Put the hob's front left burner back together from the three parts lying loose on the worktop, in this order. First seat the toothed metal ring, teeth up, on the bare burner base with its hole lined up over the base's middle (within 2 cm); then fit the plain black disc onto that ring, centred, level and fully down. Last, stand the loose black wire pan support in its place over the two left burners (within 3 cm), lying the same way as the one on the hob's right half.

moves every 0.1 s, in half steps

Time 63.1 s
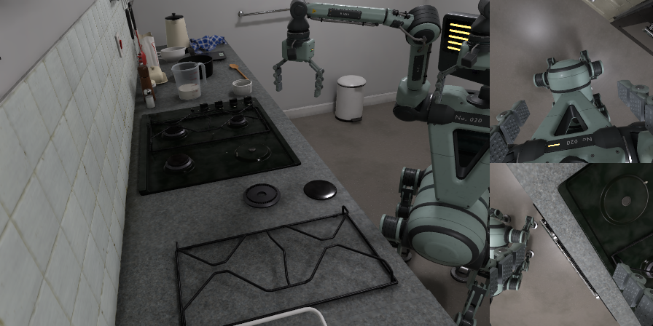C532 R532605507500600500416500554116e615560500 L636605463500600500416500554116e716560438

hold
R493506486500502500500
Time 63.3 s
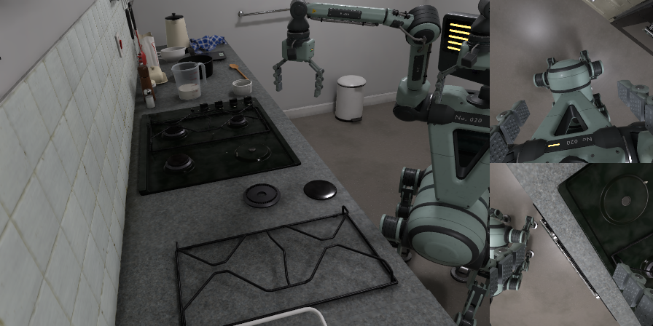C532 R532605507500600500416500554116e615560500 L636605463500600500416500554116e716560438

R481516465499506502500
R468526441499512502500
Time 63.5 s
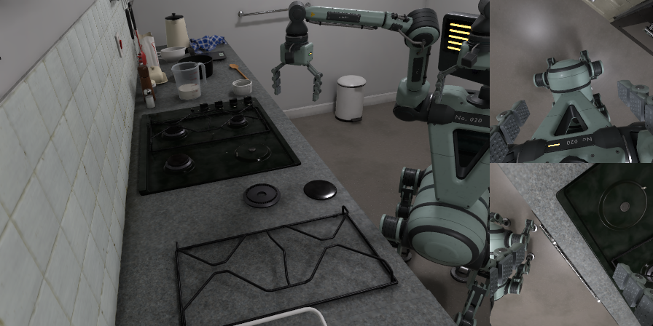C532 R529607502499600500418499557116e614561498 L636605463500600500416500554116e716560438

R459532423497514501500e465528472
R454536414497516501500e460532472
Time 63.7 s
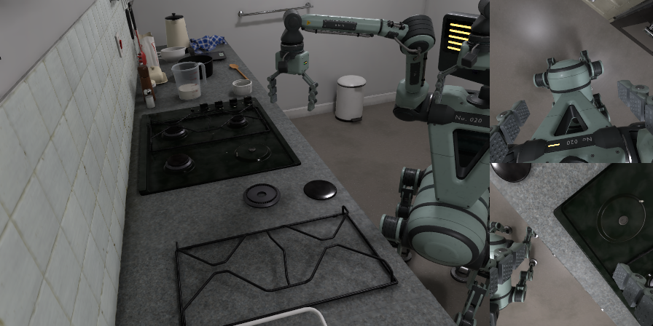C532 R526610495499600500420500560116e610565494 L636605463500600500416500554116e716560438

R451536412496518503500e458536471
R452538411496518503500e456540472
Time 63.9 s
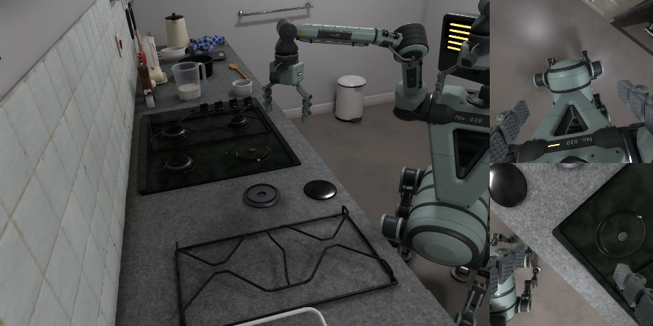C532 R520614483498600499426500567116e605569491 L636605463500600500416500554116e716560438

R452538411496516503500e454544476
R452538411496516505500e450548479
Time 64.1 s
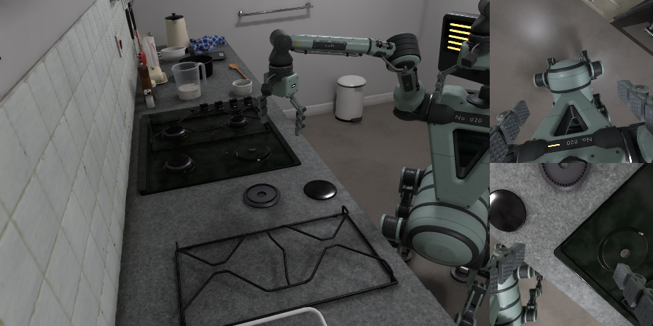C532 R516618476498600498429500570116e600574488 L636605463500600500416500554116e716560438

R452536411496518505500e446552483
R452538411496516503500e441558490
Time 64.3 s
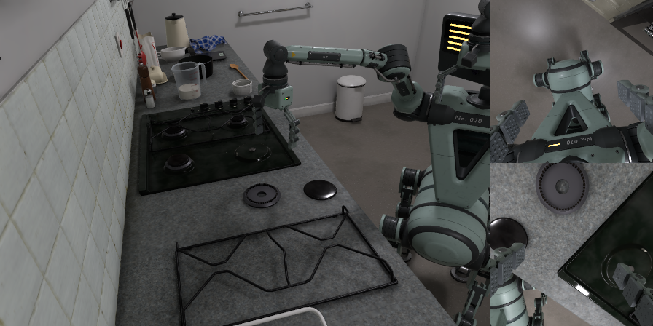C532 R511622466497600498434499575116e593580486 L636605463500600500416500554116e716560438

R451542412496516503500e430564498
R454552419496514503500
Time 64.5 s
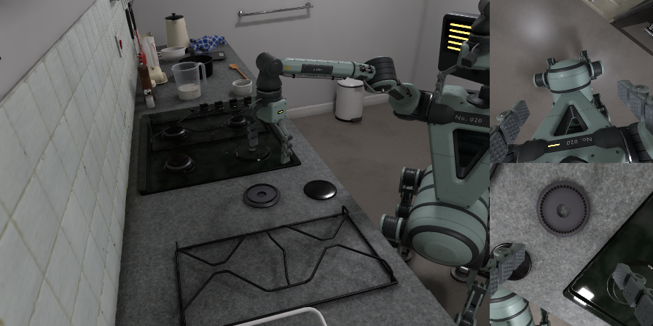C532 R504628454496600498440499580116e585587486 L636605463500600500416500554116e716560438

R461560428496510503500
R471552449496506503500
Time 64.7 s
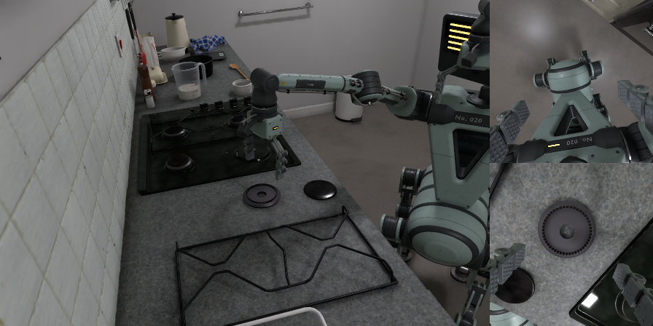C532 R501635447495600498442499582116e577596487 L636605463500600500416500554116e716560438

R482534472
R489520486496502503500e484526497
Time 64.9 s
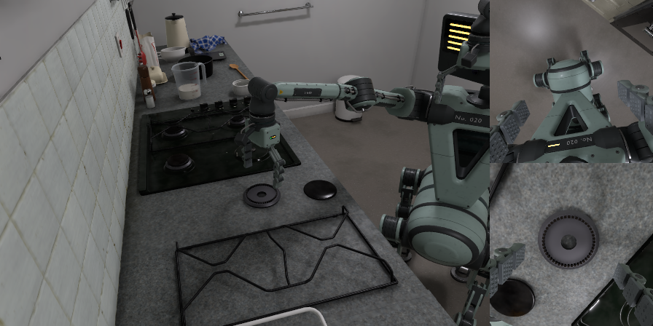C532 R500637445495600497443499582116e573601487 L636605463500600500416500554116e716560438

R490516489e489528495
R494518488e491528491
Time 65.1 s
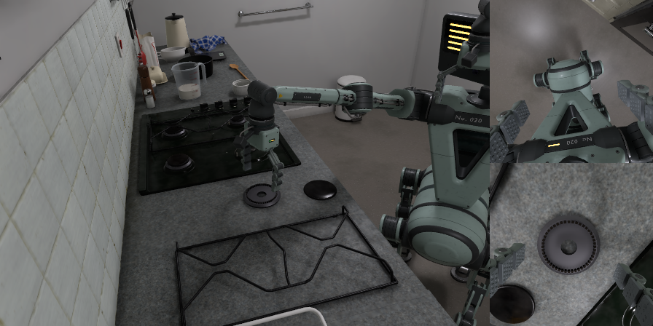C532 R498639443494600497443499582116e572604487 L636604463500600500416500554116e716560438

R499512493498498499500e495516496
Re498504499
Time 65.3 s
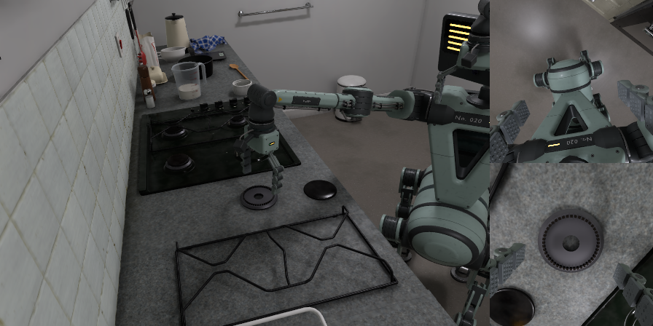C532 R498641443494600496443500582116e572606486 L636605463500600500416500554116e716560438

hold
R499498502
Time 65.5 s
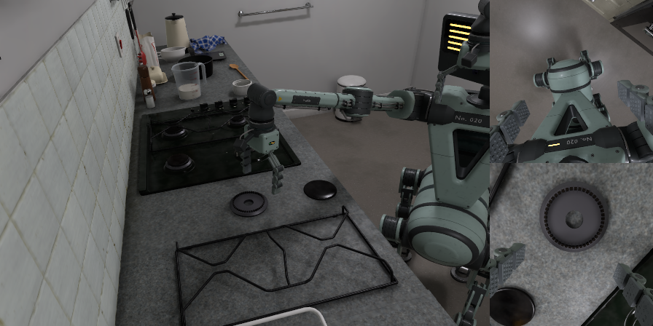C532 R498640443494600496443500582116e572606486 L636604463500600500416500554116e716560438

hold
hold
